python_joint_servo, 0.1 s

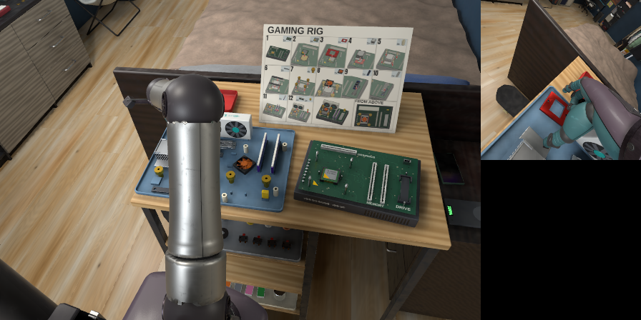R joints -15 41 27 82 -50 30 46, 599 337 42, 0 0 -100, 93 37 0, 68, tips 15 -10 123, 15 104 124, 6 43 75, -10 40 66, -21 39 60. Torso joints 561. Base. Camera -109 -193 774, 62 28 -73, 33 -94 -8
arm.servo_j([-0.254, 0.723, 0.478, 1.438, -0.872, 0.518, 0.803])
arm.gripper.move(0.068)
arm.move_thumb(0.015, -0.010, 0.123)
arm.move_index(0.015, 0.104, 0.124)
arm.move_middle(0.006, 0.043, 0.075)
arm.move_ring(-0.010, 0.040, 0.066)
arm.move_little(-0.021, 0.039, 0.060)
torso.move(0.561)
base.move(0.000, 0.000, 0.000)

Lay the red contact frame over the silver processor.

arm.servo_j([-0.306, 0.710, 0.409, 1.451, -0.893, 0.530, 0.923])
arm.gripper.move(0.047)
arm.move_thumb(0.015, 0.007, 0.119)
arm.move_index(0.015, 0.091, 0.125)
arm.move_little(-0.021, 0.040, 0.060)
